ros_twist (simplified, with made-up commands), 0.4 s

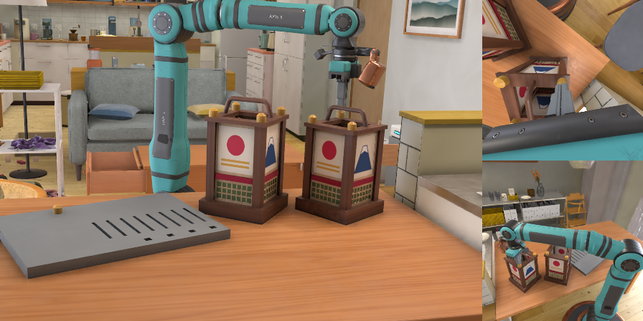R 484 333 283, 0 0 -100, -54 84 0, 0. Camera 1846 -696 519, -86 45 -24, 46 89 3

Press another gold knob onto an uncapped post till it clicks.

twist: {linear: {x: 0.001, y: 0.001, z: -0.020}, angular: {x: 0.00, y: 0.00, z: 0.00}}
gripper: {position: 0.005}
